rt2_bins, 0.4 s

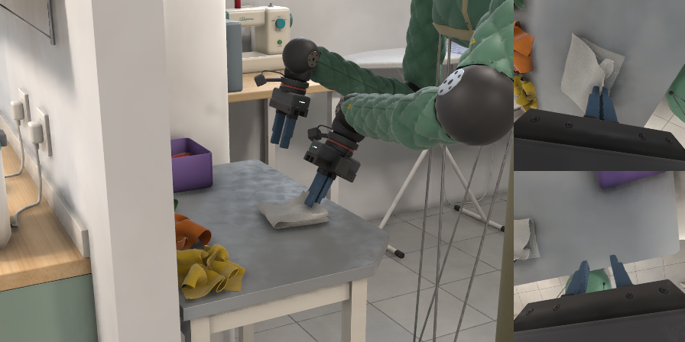R 505 -203 102, 27 5 -96, 17 -99 0, 39. L 511 45 31, 49 9 -86, -85 -15 -50, 3. Base. Camera 1019 1442 560, -25 -92 -30, -96 27 -2

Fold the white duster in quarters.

0 128 128 128 128 128 128 165 122 127 126 128 130 128 212 128 128 128
